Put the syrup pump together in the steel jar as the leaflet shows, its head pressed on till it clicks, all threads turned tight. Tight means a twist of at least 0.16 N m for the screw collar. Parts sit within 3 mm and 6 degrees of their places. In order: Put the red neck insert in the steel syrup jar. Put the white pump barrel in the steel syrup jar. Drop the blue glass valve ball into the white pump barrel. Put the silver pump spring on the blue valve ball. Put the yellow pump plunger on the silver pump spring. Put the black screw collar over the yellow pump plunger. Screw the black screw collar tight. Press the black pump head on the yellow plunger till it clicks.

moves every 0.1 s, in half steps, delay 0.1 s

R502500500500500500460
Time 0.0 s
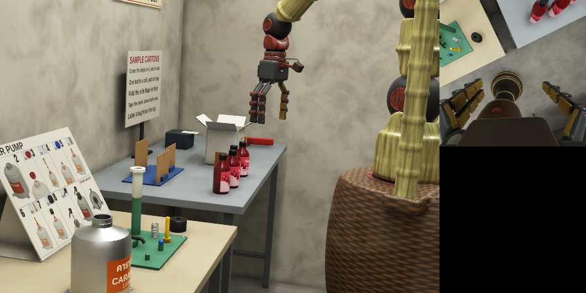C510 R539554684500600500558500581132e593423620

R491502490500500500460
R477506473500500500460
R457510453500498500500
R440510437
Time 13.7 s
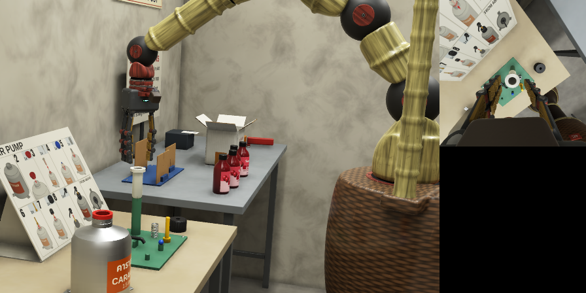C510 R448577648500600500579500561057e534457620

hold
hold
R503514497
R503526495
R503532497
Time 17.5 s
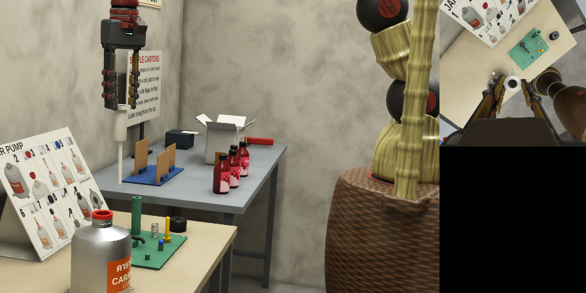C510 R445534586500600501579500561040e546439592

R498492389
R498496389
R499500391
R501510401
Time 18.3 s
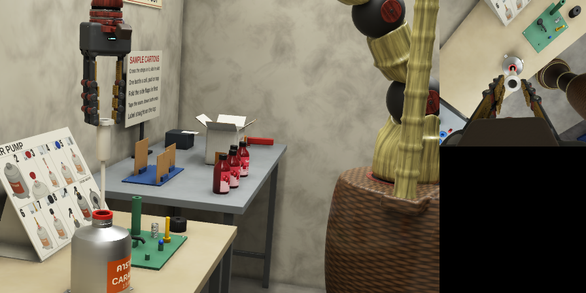C510 R443540547500600500579500561040e541446574

R504576501
R504578501
R504578501
R502566501
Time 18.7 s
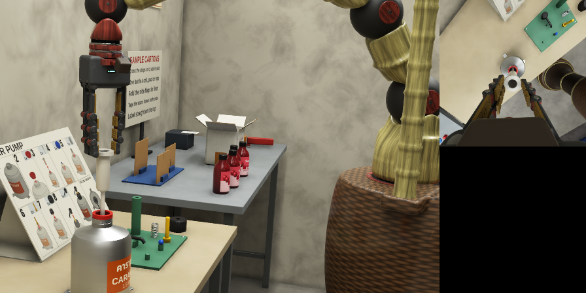C510 R443555547500600500579500561040e538450573

R504552501
R504528501
hold
R502498501
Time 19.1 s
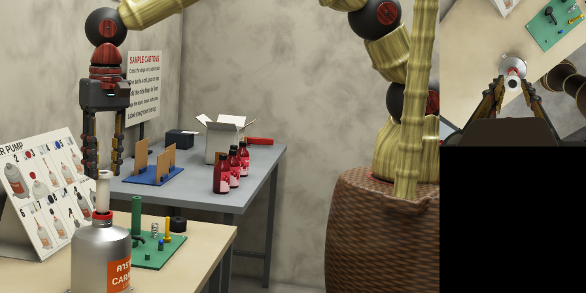C510 R443564547500600500579500561040e536453572

hold
hold
hold
R504508501
R504516501
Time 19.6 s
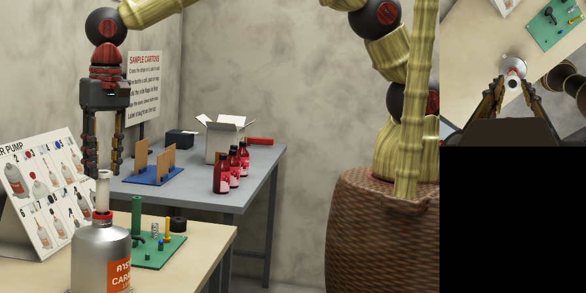C510 R443564547500600500579500561040e535453572

R504520501
R502516500
R504510501
R504504501
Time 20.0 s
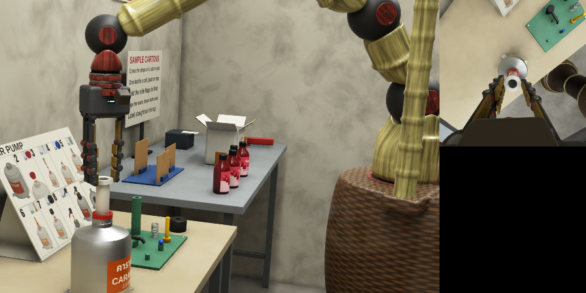C510 R443568547500600500579500561040e534455572

hold
hold
hold
R502516500
R504534499
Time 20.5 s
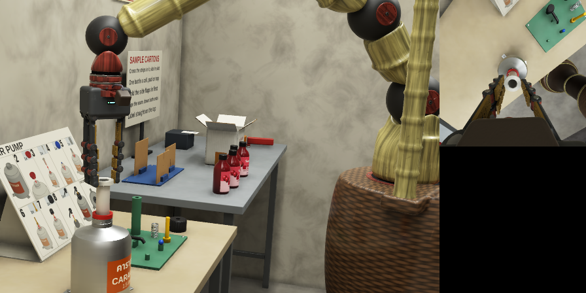C510 R443568547500600500579500561040e535455572

R504546499
R504542499
R504538501
R504536501
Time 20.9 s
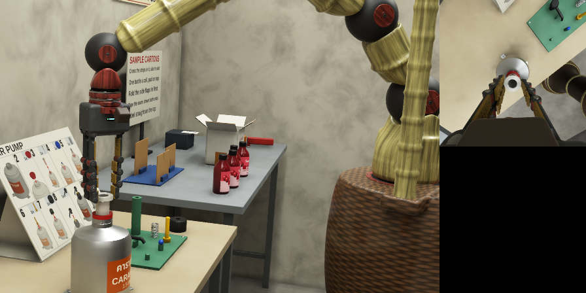C510 R443577546500600500579500561040e532458571

R504532501500500500500
R502524500
R502516500
R504512501
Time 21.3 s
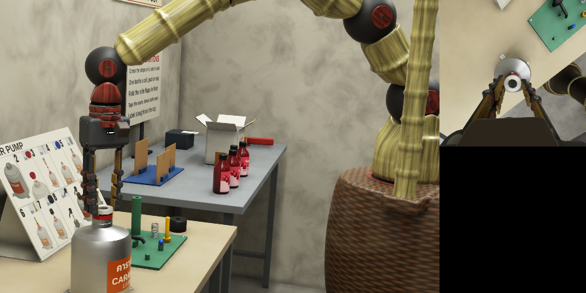C510 R443583547500600500579500561040e530461571

R504508501
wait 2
R504504501
R504502501502500500514
hold
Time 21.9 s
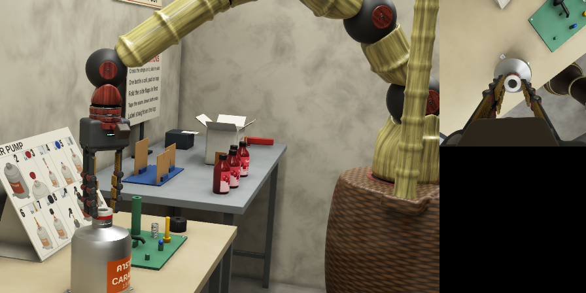C510 R443584546500600500579500561040e530462571

R504502501500500500500
hold
hold
hold
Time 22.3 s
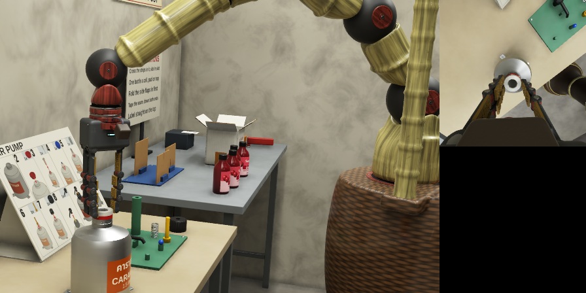C510 R443584547500600500579500561042e530462570

hold
hold
hold
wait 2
R502476501500500500475
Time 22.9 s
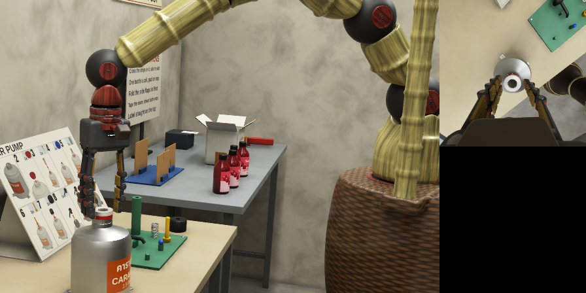C510 R443584547500600500579500561054e530462570

R504456507500498500500
R511448526
R522464552500496500500
R528488575500494500500
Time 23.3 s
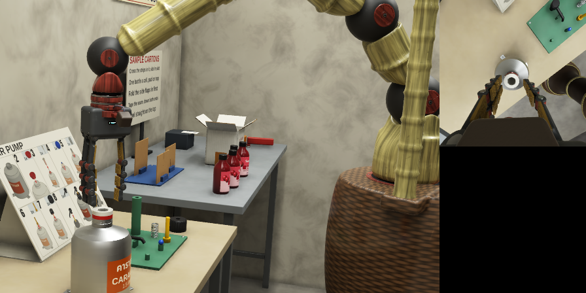C510 R444577549500600500579500562050e533457572

R531512589500494498500
R535532594500494498500
R534540592500494500500
R533546589502494501500
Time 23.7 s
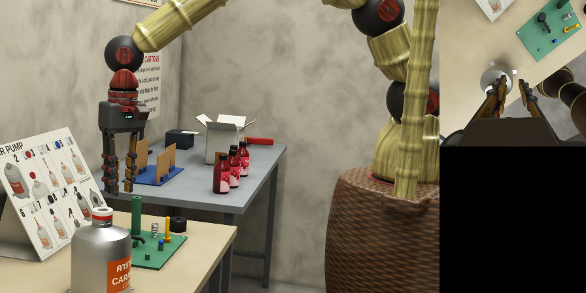C510 R451579569500600499576501565029e537452583

R533550587502494500500
R533554587502494500500
R533556587
R532558583500496500500
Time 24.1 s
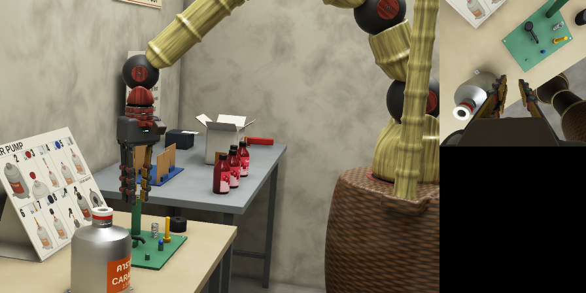C510 R457590587500600500573500569029e536454592

R531558581500494500500
R531562581
R529564579502496501500
R528564575502494501500
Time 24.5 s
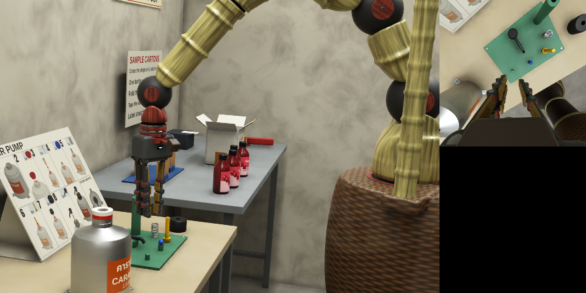C510 R463603604500600499571500571029e534459601

R526564568
R521554548500496500500
R514542529500496500500
R506522515
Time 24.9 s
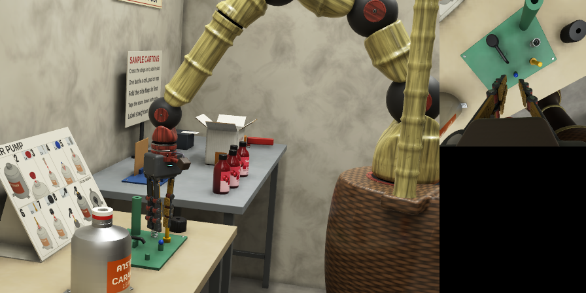C510 R468615617500600499568500573029e531465608

hold
hold
hold
hold
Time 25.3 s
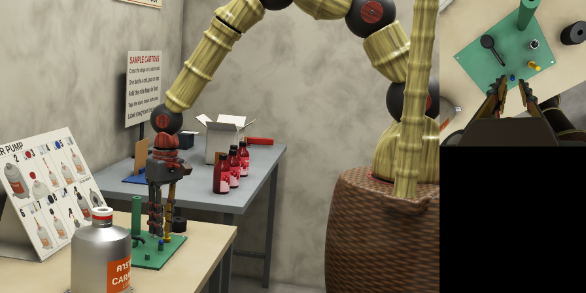C510 R468617618500600500568500574029e530466608

hold
R502516500
R500532500
R502538500
R502530501500500502479
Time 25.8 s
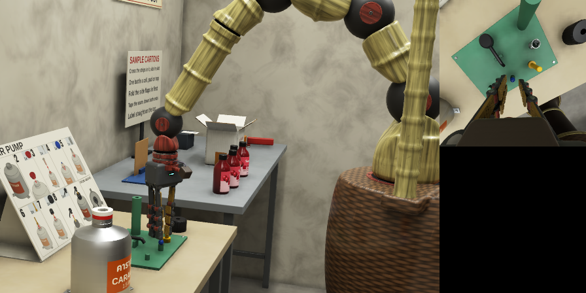C510 R468620618500600500568500574029e529468608

R504518501
R504510501
R502502500500500500500
Re486500503
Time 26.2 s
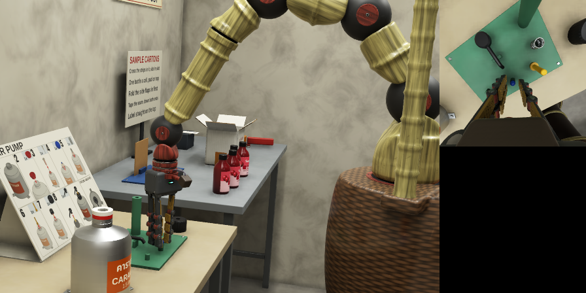C510 R468625618500600500568500574029e527471608

hold
hold
hold
hold
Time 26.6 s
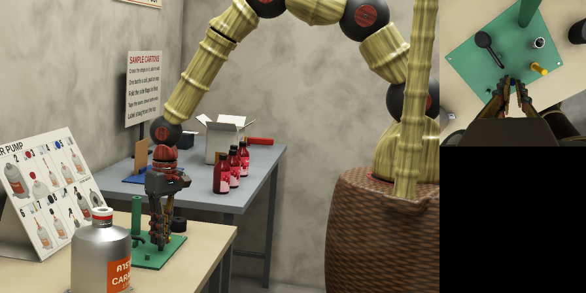C510 R468625618500600500568500574012e527470608

R501478498
R500454492500500500496
R491432473
R488424454
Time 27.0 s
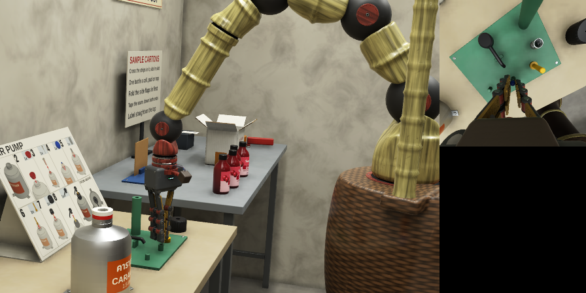C510 R467620617499600500568500574012e528467608

R480422439
R478426431
R476434424
R473436420
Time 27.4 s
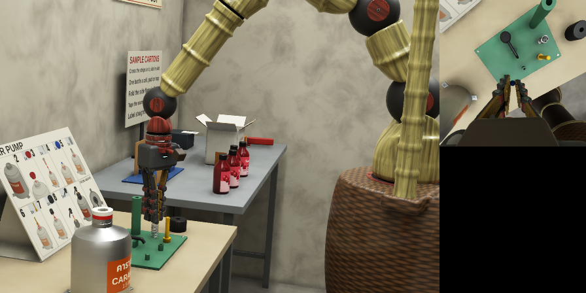C510 R464604605500600501568500574012e533458600

R475442418
R472444416
R474448414
R474452414
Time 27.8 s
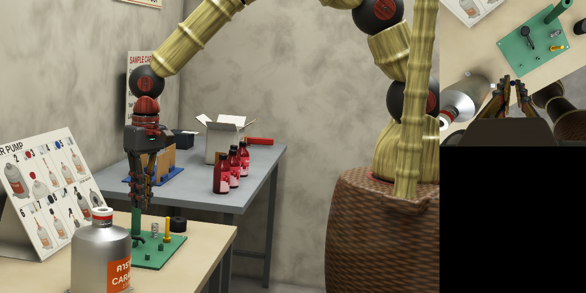C510 R457590586500600501568500574012e536453588

R473454412
R473458410
R472462408
R472468408
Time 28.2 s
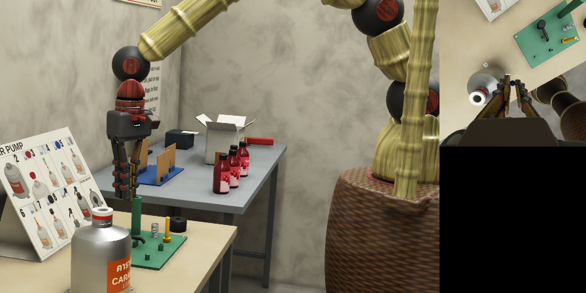C510 R450580567500600501568499574012e535453579

R473480412
R475496420
R484514444
R493526473
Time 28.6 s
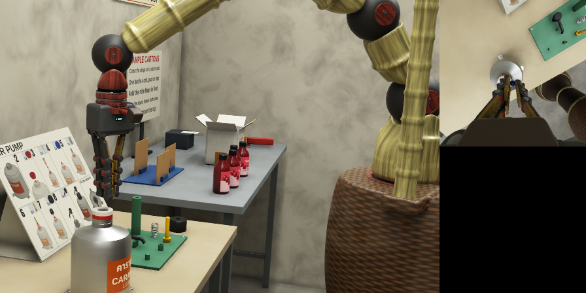C510 R445577550500600501568499574012e533457573

R500520494
hold
hold
hold
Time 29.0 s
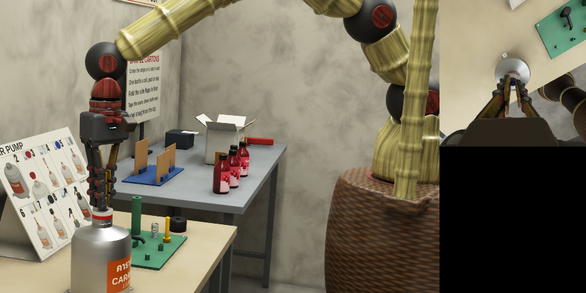C510 R443580547500600500568500574012e531460571

R504504499
R505508497
R504508499
R504506501500500500515
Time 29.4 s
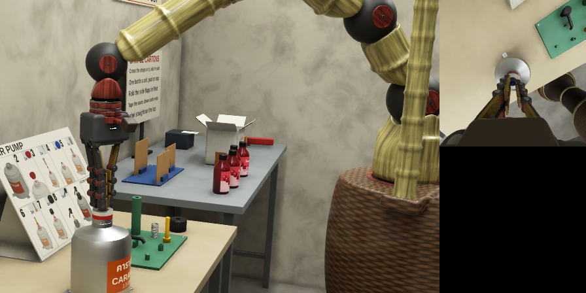C510 R444581546500600500568500574012e531460571

R502502501
hold
hold
hold
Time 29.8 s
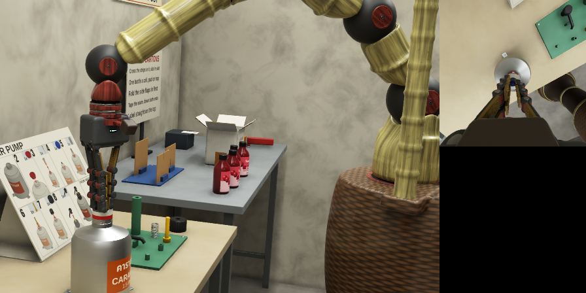C510 R444582546500600500568500574013e531460570

hold
hold
hold
hold
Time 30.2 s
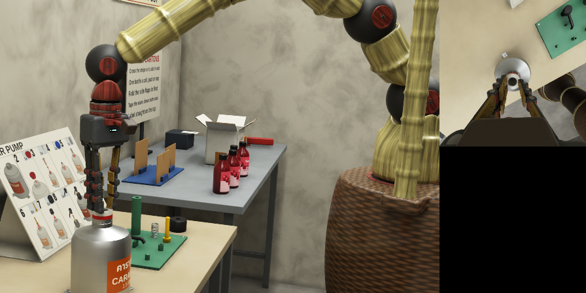C510 R444582546500600500568500574027e531460571

hold
hold
R504482509500498500508
R507466521
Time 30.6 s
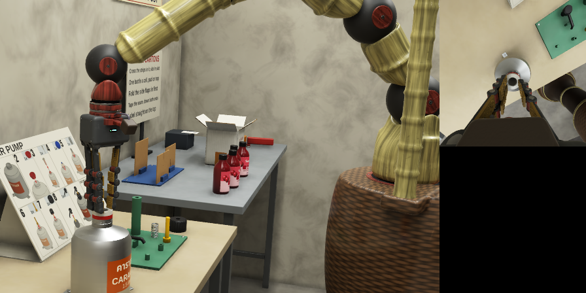C510 R444581546500600500567500574027e531460571

R511466551
R517486580500498500500
R517504599
R520516602500498500500
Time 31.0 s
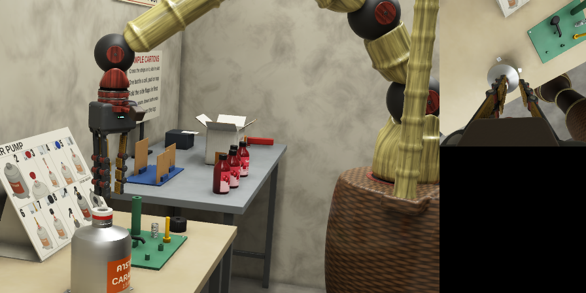C510 R446576559500600500566500575034e534455576

R520526602
R522530600502496500500
R522534600
R519534598
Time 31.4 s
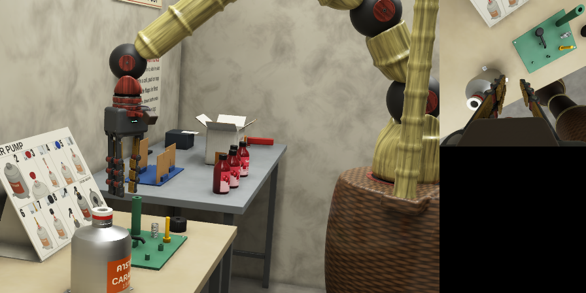C510 R450583583500600500565500576035e535453589

R519538598500498502500
R519540598
R519542598502498500500
R521544596502498500500
